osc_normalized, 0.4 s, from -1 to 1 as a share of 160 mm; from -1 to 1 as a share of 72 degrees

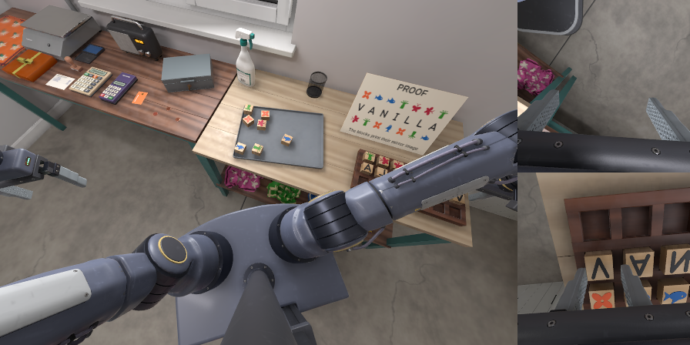R 42 -772 67, 1 0 -100, 58 81 0, 42. L 288 411 295, 0 0 -100, 0 100 0, 110. Base. Head -14 66. Camera 28 -16 709, 40 -10 -91, -25 -97 0

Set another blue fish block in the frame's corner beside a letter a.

[0.314, 0.407, 0.065, -0.001, 0.000, 0.140, 0.08, 0.000, 0.000, 0.000, 0.000, 0.000, 0.000, -1.00, 0.000, 0.000, 0.000, 0.000, 0.000]
